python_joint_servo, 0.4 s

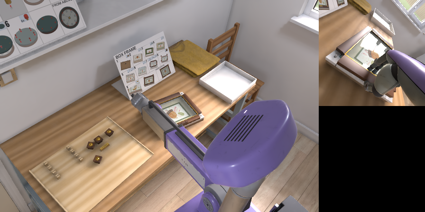R joints 5 79 195 -36 -81 97, 716 -168 64, 0 2 -100, -10 -99 -2, 26, tips 15 26 122, 24 66 123, 6 67 122, -8 29 65, -16 31 56. Torso joints 697. Base. Camera -173 553 1390, 52 -44 -73, -60 -80 6
arm.servo_j([0.091, 1.378, 0.195, -0.634, -1.419, 1.697])
arm.gripper.move(0.026)
arm.move_thumb(0.015, 0.026, 0.122)
arm.move_index(0.024, 0.066, 0.123)
arm.move_middle(0.006, 0.067, 0.122)
arm.move_ring(-0.008, 0.029, 0.065)
arm.move_little(-0.016, 0.031, 0.056)
torso.move(0.697)
base.move(0.000, 0.000, 0.000)

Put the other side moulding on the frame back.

arm.servo_j([0.088, 1.367, 0.198, -0.653, -1.420, 1.742])
arm.gripper.move(0.011)
arm.move_thumb(0.017, 0.039, 0.118)
arm.move_index(0.023, 0.057, 0.121)
arm.move_middle(0.006, 0.063, 0.121)
arm.move_ring(-0.008, 0.029, 0.063)
arm.move_little(-0.016, 0.031, 0.058)
